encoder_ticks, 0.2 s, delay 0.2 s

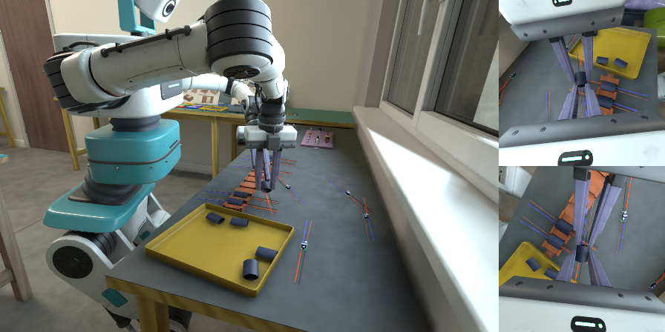R joints 105 24 -110 107 -78 68 -22, 402 -45 71, -2 10 -99, 99 17 0, 30. L joints 80 48 -96 122 -97 39 -8, 394 -3 75, 12 -69 -72, -99 -17 0, 17. Torso joints 280. Base. Camera 349 -743 378, 1 94 -34, 100 1 3
3241,2321,796,3265,1157,2818,1803,30,2962,2589,956,3433,946,2486,1959,17,280,0,0,2048

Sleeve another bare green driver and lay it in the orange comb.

3239,2318,798,3264,1157,2819,1794,27,2984,2636,975,3462,999,2509,1926,17,280,0,0,2048
